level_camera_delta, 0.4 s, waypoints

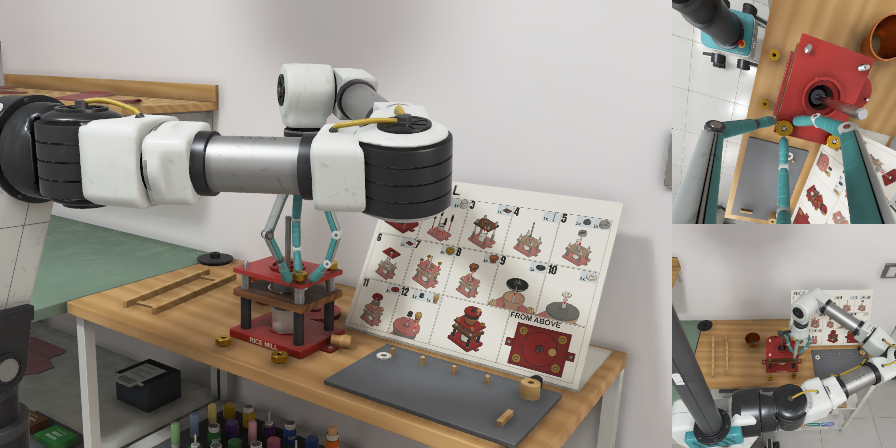R -50 334 1097, -1 100 4, 76 -2 65, 32, tips 0 -23 199, 19 12 199, -20 11 199. Base. Camera 471, 1 22 97, 100 -2 0

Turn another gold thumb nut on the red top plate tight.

R500500500502400496490t500504500i496497500m506497500 B500500500
